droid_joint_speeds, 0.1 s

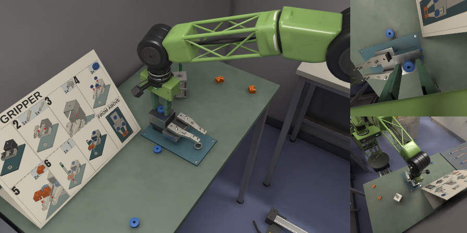R joints -1 60 49 0 70 106, 1132 10 94, 0 0 -100, 96 -27 0, 34. Torso joints 623. Base. Camera 821 670 844, 26 -63 -73, -93 -36 -1

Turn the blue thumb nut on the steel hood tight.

[0.00, 0.00, 0.01, 0.00, -0.01, -1.52, 0.67, 0.000, 0.000, 0.000, 0.00]
